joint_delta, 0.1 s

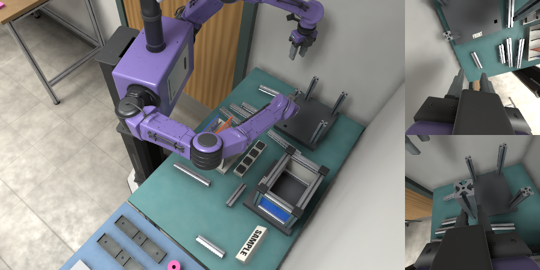R joints 99 19 75 85 -54 -40 -3, 560 118 228, 18 71 -68, 94 -34 -11, 25. L joints 149 -12 -25 91 47 -77 -52, 530 329 297, 0 0 -100, -73 -68 0, 38. Torso joints 824. Base. Camera 488 -752 1239, -17 51 -84, 94 34 1

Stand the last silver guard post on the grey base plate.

R436448474449404601442475 L502499500500500497502500 T499 B500500500
